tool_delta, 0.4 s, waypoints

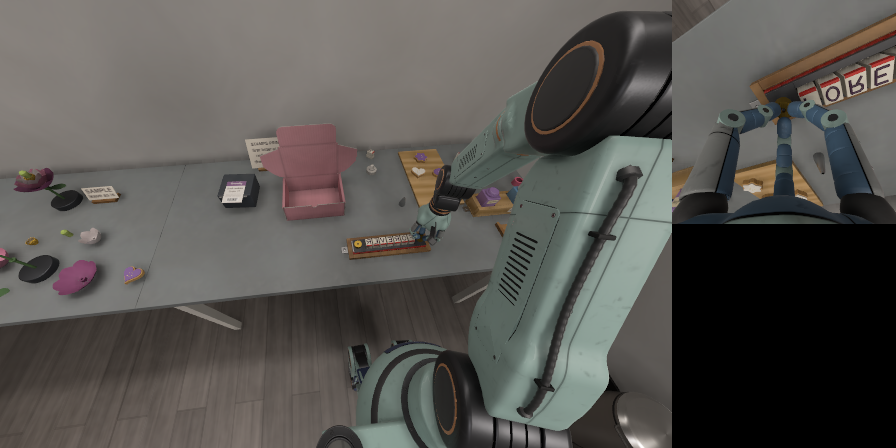R 286 645 371, 1 100 0, -66 0 75, 10, tips 0 -13 146, 12 7 147, -10 6 145. Base. Head -6 57. Camera 700, 0 84 54, 100 0 0

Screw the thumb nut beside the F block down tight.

R501499504501500596502t500499500i499500500m496501502 B500500500
